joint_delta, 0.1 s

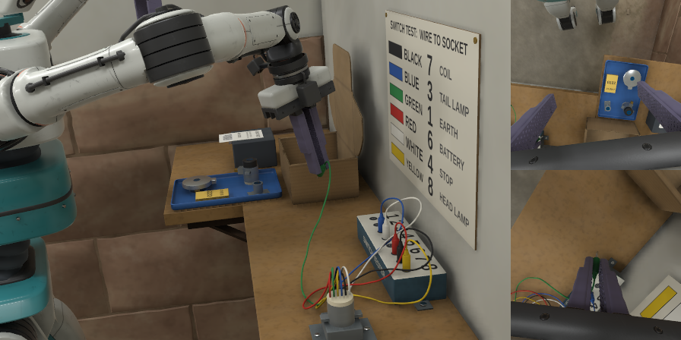R joints 109 39 -107 89 -85 79 -55, 564 -224 145, 21 -3 -98, 95 24 20, 11. L joints 127 16 -83 91 -52 105 -97, 342 26 351, 0 0 -100, 0 100 0, 128. Torso joints 361. Camera 135 -1183 507, 29 90 -33, 94 -34 -10

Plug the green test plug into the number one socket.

R516470478481457530462489
